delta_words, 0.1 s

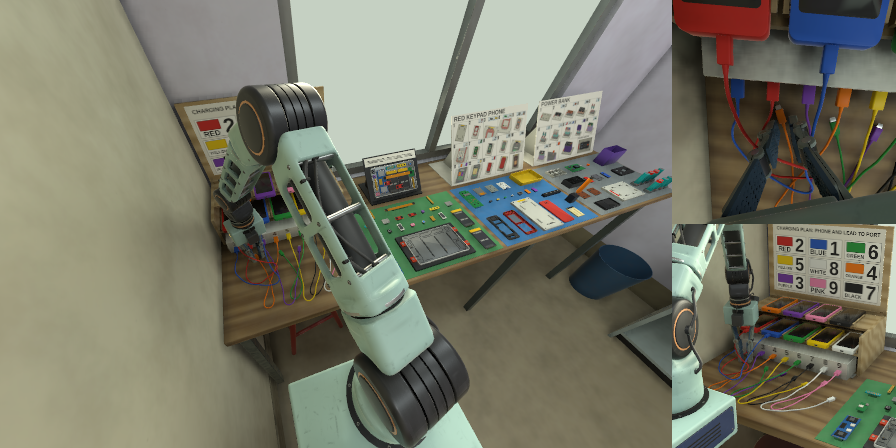R -269 676 479, -4 100 6, 78 -1 63, 17. Base. Camera 708, 0 74 68, 100 0 0

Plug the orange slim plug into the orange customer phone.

R left 2 away 1 ccw 1
